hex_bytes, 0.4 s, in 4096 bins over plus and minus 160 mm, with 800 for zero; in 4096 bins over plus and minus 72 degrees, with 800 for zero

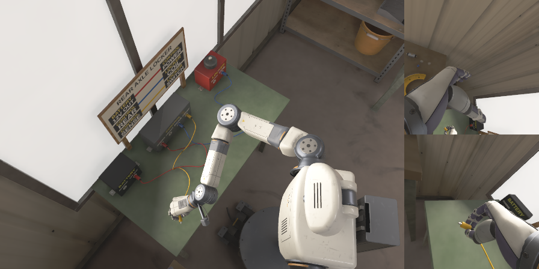R -152 1446 250, -11 99 -11, -98 -12 -16, 8, tips 15 34 124, 24 57 126, 6 55 125, -10 41 58, -21 40 52. L -140 894 -29, -69 28 66, 55 -39 74, 96, tips 15 12 123, 21 -106 124, 4 -106 125, -13 -107 122, -28 -104 102. Base. Camera 2265, -3 92 40, 100 4 0

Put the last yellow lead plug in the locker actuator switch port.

49A6166DE6D97C3970FFF80080080080080080080080080080280D7F0800800800800800800800800800000800800800800800800800800800800800800800800800800800800
